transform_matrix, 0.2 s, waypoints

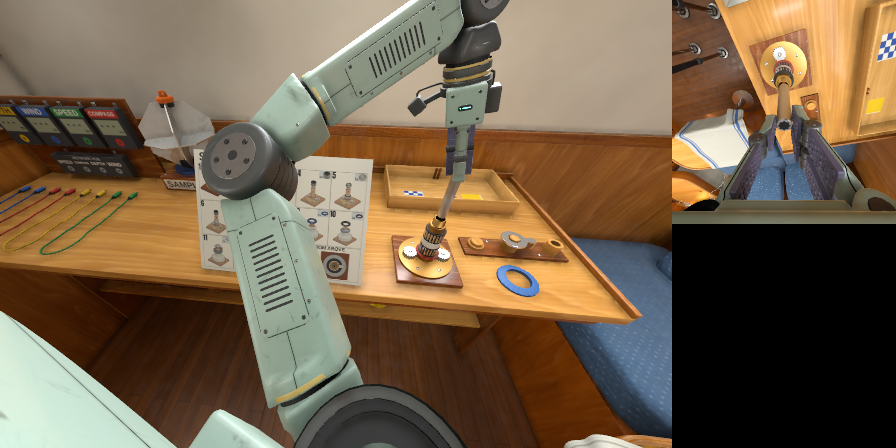R 683 -13 1128, 3 -26 -96, 100 8 1, 19. Base. Camera 232 35 1339, 67 31 -67, 42 -91 0
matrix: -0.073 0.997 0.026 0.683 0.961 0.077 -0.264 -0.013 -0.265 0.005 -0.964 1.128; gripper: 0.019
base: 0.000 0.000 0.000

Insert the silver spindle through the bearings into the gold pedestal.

matrix: -0.075 0.997 0.018 0.682 0.960 0.077 -0.268 -0.014 -0.268 -0.003 -0.963 1.109; gripper: 0.008
